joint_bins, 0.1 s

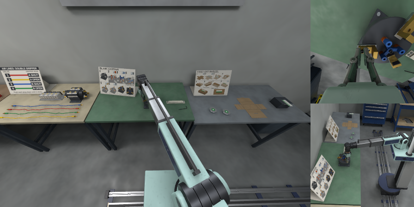R joints -21 91 154 154 0 -91 170, 768 271 109, 0 0 -100, 51 -86 0, 8. Torso joints 691. Base. Head -1 47. Camera 35 169 821, 68 -1 -73, -2 -100 0

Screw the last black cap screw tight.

128 128 128 128 128 128 128 47 128 128 128 128 128 128
